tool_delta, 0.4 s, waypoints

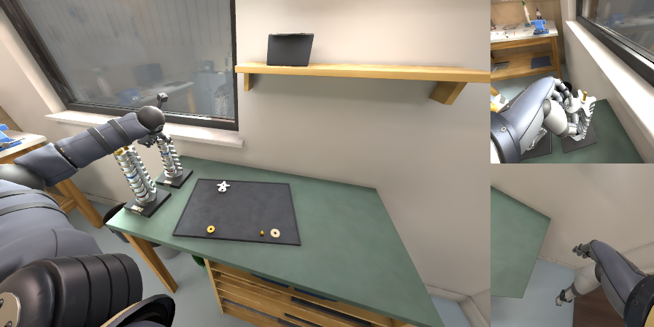R 545 275 132, 0 100 0, 51 0 86, 96, tips 15 -12 123, 21 106 124, 4 106 125, -13 107 122, -28 104 102. L -357 334 617, 12 83 55, 98 0 -21, 22, tips 16 -21 107, 17 -72 108, 7 -45 63, -10 -43 56, -22 -42 51. Base. Head 30 36. Camera 554, 0 59 81, 100 0 0

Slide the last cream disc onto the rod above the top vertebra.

R500500500 L501500499500500500507t500505500i499495500m500502508r500502506l500502505 B500500500 E500500
